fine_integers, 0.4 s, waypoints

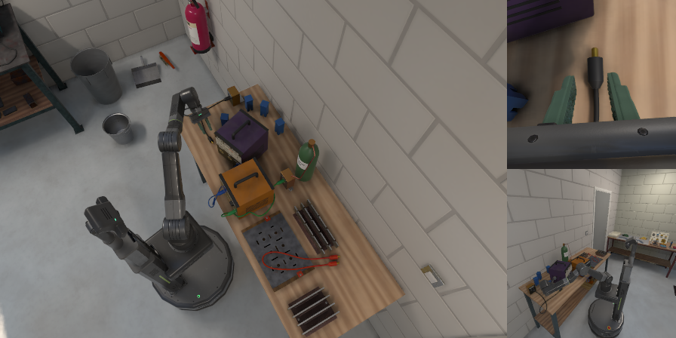R 532 361 67, -8 -64 -77, -99 12 0, 33. Base. Camera 32 -669 1793, 28 35 -90, 75 -66 -2
53250,36095,6681,16897,-19076,6149,3307,0,0,0

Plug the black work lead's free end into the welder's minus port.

52519,33374,1752,16583,-19674,5738,3307,19,-5,-1
